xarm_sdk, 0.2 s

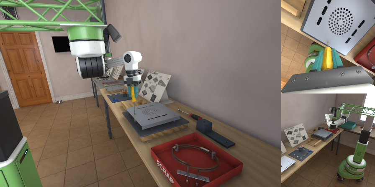R 557 102 224, 0 0 -100, 69 -73 0, 27. Base. Camera 291 -669 479, 36 89 -29, 92 -39 -5
arm.set_servo_cartesian([556.8, 102.3, 223.6, -179.9, 0.0, 43.3])
arm.set_gripper_position(241)
base.move(0.0, 0.0, 0.0)

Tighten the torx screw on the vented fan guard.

arm.set_servo_cartesian([556.9, 102.4, 222.4, -179.9, 0.0, 12.8])
arm.set_gripper_position(0)
